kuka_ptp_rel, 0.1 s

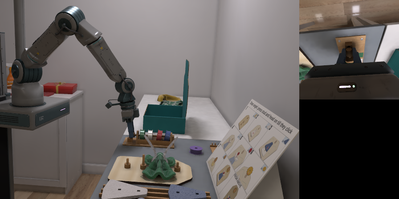R joints 26 48 34 109 -55 28 36, 582 4 43, 17 2 -98, -15 99 0, 20. Torso joints 549. Base. Camera 930 -1270 454, -21 96 -18, 98 22 4

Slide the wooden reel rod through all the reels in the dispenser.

PTP_REL {A1 0.06, A2 0.35, A3 0.18, A4 -0.54, A5 0.23, A6 0.23, A7 -0.38}
GRIP(9.7)
